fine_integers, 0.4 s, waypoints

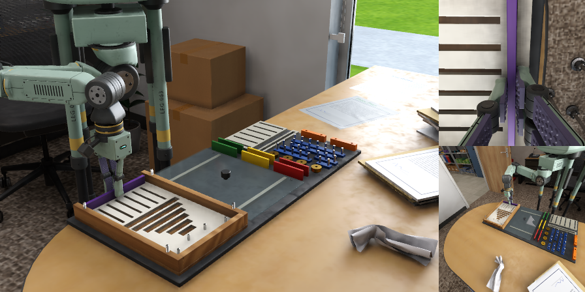R 590 -24 51, 0 0 -100, -78 -62 0, 7. Base. Camera 1732 -3 668, -89 18 -42, 21 98 -1
58960,-2415,5063,-28271,13693,-25,706,0,0,0

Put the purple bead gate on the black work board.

58949,-2444,10458,-28264,13697,-37,1,15,0,-2
